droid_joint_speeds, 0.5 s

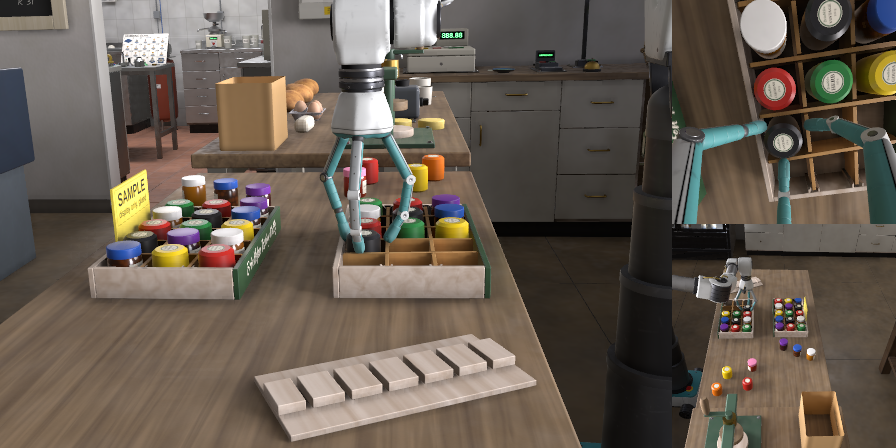R joints 76 -4 -100 88 76 -80 -53, 463 212 52, 0 0 -100, -84 54 0, 55, tips 0 -31 199, 31 18 199, -30 17 199. Torso joints 461. Base. Camera 332 1199 351, 16 -95 -27, -99 -16 -3

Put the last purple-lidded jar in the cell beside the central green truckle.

[0.14, 0.19, 0.13, 0.11, 0.13, -0.11, 0.29, 0.66, 0.000, 0.001, 0.000, -0.003, 0.000, 0.000, 0.003, -0.001, -0.001, 0.003, 0.000, 0.000, 0.000]
